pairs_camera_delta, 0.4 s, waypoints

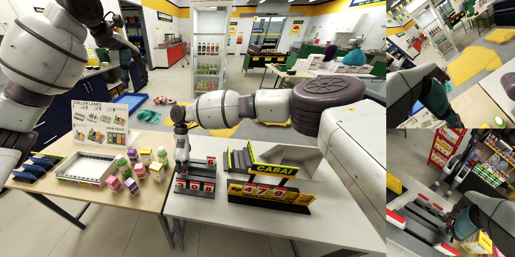R -43 182 634, 0 76 65, -14 65 -75, 3, tips 22 45 153, 30 68 154, 5 68 155. L -244 -210 552, 0 80 60, -22 59 -78, 119, tips 22 14 152, 30 -130 154, 6 -130 154. Base. Camera 642, 0 -80 -60

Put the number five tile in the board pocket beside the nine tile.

R: position x=+6 y=-67 z=-52 rotation rx=+1.0 ry=+0.0 rz=-0.2 grip=-3 thumb thumb_x=+1 thumb_y=+15 thumb_z=-5 index index_x=+0 index_y=-9 index_z=-4 middle middle_x=+0 middle_y=-6 middle_z=-2 | L: position x=+0 y=+0 z=+0 rotation rx=+0.0 ry=-0.1 rz=+0.1 | base forward=+0 left=+0 turn_left=+0.0
